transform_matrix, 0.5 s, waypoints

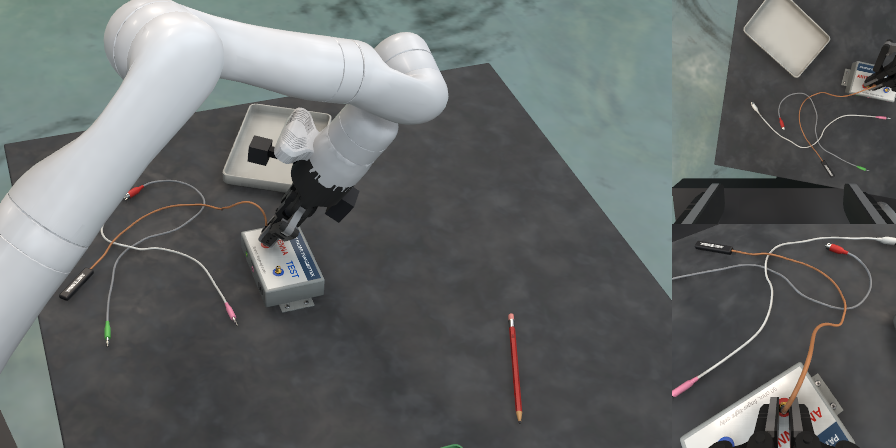R 551 -173 912, -37 34 -86, 69 73 -1, 7. L 458 39 1180, 0 0 -100, 0 -100 0, 85. Camera 37 -1129 1903, 40 63 -67, 86 -51 4
right matrix: -0.624 0.688 -0.370 0.551 0.596 0.725 0.343 -0.173 0.504 -0.006 -0.863 0.912; gripper: 0.007
left matrix: 1.000 0.000 0.002 0.458 0.000 -1.000 -0.001 0.039 0.002 0.001 -1.000 1.180; gripper: 0.085

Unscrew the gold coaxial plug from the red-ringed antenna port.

right matrix: -0.842 0.224 -0.491 0.554 0.191 0.975 0.117 -0.168 0.505 0.005 -0.863 0.912; gripper: 0.005
left matrix: 1.000 0.000 0.001 0.458 0.000 -1.000 -0.001 0.039 0.001 0.001 -1.000 1.180
